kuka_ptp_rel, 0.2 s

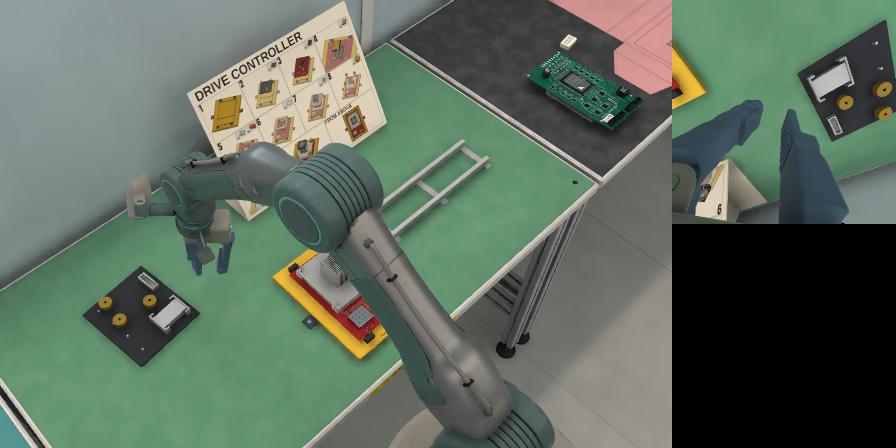R joints -8 43 88 3 46 42, 652 99 86, 4 4 -100, 59 81 6, 28. Torso joints 175. Base. Camera -120 407 1273, 46 -38 -80, -63 -78 1

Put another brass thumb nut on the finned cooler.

PTP_REL {A1 -3.87, A2 3.47, A3 -6.42, A4 -0.29, A5 3.55, A6 -4.60}
